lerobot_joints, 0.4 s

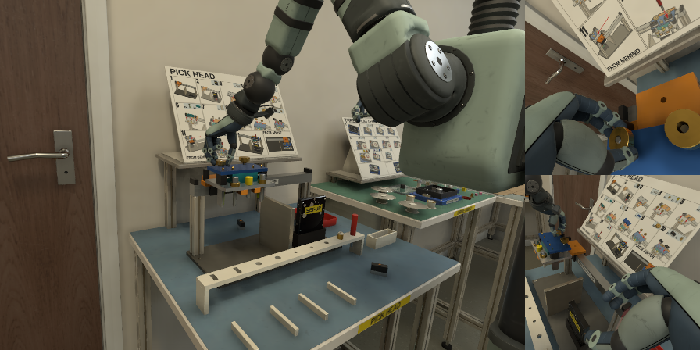R joints 141 73 63 129 45 -28 -32, 379 -149 398, -29 50 -82, 87 50 -1, 35, tips 12 15 104, 20 63 105, 5 64 105, -9 34 55. L joints 152 2 1 125 22 5 30, 478 279 275, -1 0 -100, -82 -57 1, 18, tips 15 -23 104, 21 -54 105, 5 -54 104, -9 -36 46. Torso joints 780. Base. Camera -170 629 401, 79 -58 -21, -58 -81 5
{"right_j1.pos": 140.6, "right_j2.pos": 73.2, "right_j3.pos": 63.4, "right_j4.pos": 129.2, "right_j5.pos": 44.8, "right_j6.pos": -28.1, "right_j7.pos": -31.5, "right_grip.pos": 44, "right_thumb_x.pos": 12.4, "right_thumb_y.pos": 15.5, "right_thumb_z.pos": 104.2, "right_index_x.pos": 19.6, "right_index_y.pos": 63.1, "right_index_z.pos": 105.2, "right_middle_x.pos": 5.4, "right_middle_y.pos": 63.9, "right_middle_z.pos": 104.9, "right_ring_x.pos": -8.6, "right_ring_y.pos": 34.1, "right_ring_z.pos": 55.1, "left_j1.pos": 151.8, "left_j2.pos": 1.6, "left_j3.pos": 1.5, "left_j4.pos": 125.3, "left_j5.pos": 21.9, "left_j6.pos": 4.7, "left_j7.pos": 30.2, "left_grip.pos": 23, "left_thumb_x.pos": 15.2, "left_thumb_y.pos": -22.9, "left_thumb_z.pos": 104.3, "left_index_x.pos": 20.9, "left_index_y.pos": -54.1, "left_index_z.pos": 105.3, "left_middle_x.pos": 4.8, "left_middle_y.pos": -53.9, "left_middle_z.pos": 104.4, "left_ring_x.pos": -8.9, "left_ring_y.pos": -36.5, "left_ring_z.pos": 46.5, "t1.pos": 780.1, "forward.pos": 0.0, "left.pos": 0.0, "turn_left.pos": 0.0}

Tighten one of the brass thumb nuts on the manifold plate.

{"right_j1.pos": 140.6, "right_j2.pos": 73.1, "right_j3.pos": 63.4, "right_j4.pos": 129.1, "right_j5.pos": 44.7, "right_j6.pos": -28.1, "right_j7.pos": -31.5, "right_grip.pos": 44, "right_thumb_x.pos": 12.5, "right_thumb_y.pos": 15.4, "right_thumb_z.pos": 104.2, "right_index_x.pos": 19.6, "right_index_y.pos": 63.2, "right_index_z.pos": 105.1, "right_middle_x.pos": 5.4, "right_middle_y.pos": 64.3, "right_middle_z.pos": 104.9, "right_ring_x.pos": -8.6, "right_ring_y.pos": 34.2, "right_ring_z.pos": 54.4, "left_j1.pos": 153.1, "left_j2.pos": 6.6, "left_j3.pos": -1.4, "left_j4.pos": 126.5, "left_j5.pos": 15.5, "left_j6.pos": 9.1, "left_j7.pos": 15.1, "left_grip.pos": 5, "left_thumb_x.pos": 13.1, "left_thumb_y.pos": -49.9, "left_thumb_z.pos": 93.3, "left_index_x.pos": 18.4, "left_index_y.pos": -40.3, "left_index_z.pos": 100.5, "left_middle_x.pos": 4.7, "left_middle_y.pos": -43.1, "left_middle_z.pos": 99.6, "left_ring_x.pos": -8.8, "left_ring_y.pos": -35.9, "left_ring_z.pos": 46.9, "t1.pos": 780.1, "forward.pos": 0.0, "left.pos": 0.1, "turn_left.pos": 0.0}
